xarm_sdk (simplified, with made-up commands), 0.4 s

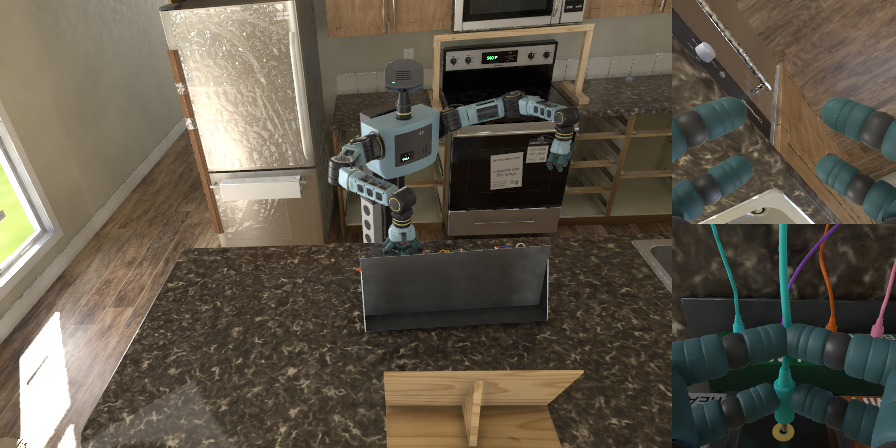R 554 -402 174, -3 1 -100, 50 87 -1, 0, tips 19 -4 107, 19 6 107, -19 10 106, -19 -10 107. L 524 395 219, 0 0 -100, -34 94 0, 35, tips 19 26 110, 19 -26 110, -19 -25 110, -19 26 111. Base. Camera 1583 -1185 1146, -74 40 -54, 52 85 -8
right.set_servo_cartesian([553.8, -401.6, 173.9, -179.4, -1.9, 150.2])
right.set_gripper_position(0)
right.move_thumb(18.6, -3.6, 106.9)
right.move_index(18.6, 6.2, 107.2)
right.move_middle(-18.6, 10.1, 106.3)
right.move_ring(-18.6, -9.7, 106.5)
left.set_servo_cartesian([524.2, 394.8, 219.4, -179.8, -0.3, -159.9])
left.set_gripper_position(268)
left.move_thumb(18.6, 25.8, 110.1)
left.move_index(18.6, -25.6, 109.9)
left.move_middle(-18.6, -25.5, 109.7)
left.move_ring(-18.6, 26.3, 110.6)
base.move(0.0, 0.0, 0.0)

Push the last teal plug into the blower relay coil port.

right.set_servo_cartesian([564.4, -408.0, 170.4, -179.4, -1.8, 150.3])
right.move_thumb(18.6, 7.7, 96.5)
right.move_index(18.6, -11.5, 90.2)
right.move_middle(-18.6, -7.5, 90.3)
right.move_ring(-18.6, 8.4, 90.5)
left.set_servo_cartesian([523.6, 394.8, 219.7, -179.8, -0.3, -159.9])
left.set_gripper_position(266)
left.move_thumb(18.6, 25.7, 110.9)
left.move_index(18.6, -25.0, 110.3)
left.move_middle(-18.6, -26.2, 109.5)
left.move_ring(-18.6, 26.7, 110.7)
base.move(0.2, -0.1, 0.0)
